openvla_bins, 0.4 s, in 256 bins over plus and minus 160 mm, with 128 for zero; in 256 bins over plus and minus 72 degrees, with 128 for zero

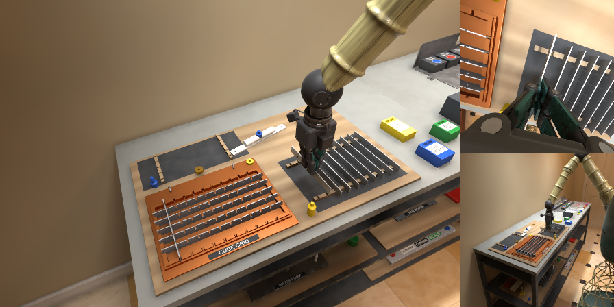R 218 29 751, 9 73 68, 92 -32 22, 1. Base. Camera 1490, -9 -73 -68

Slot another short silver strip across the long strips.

61 141 103 128 128 128 0 128 128 128
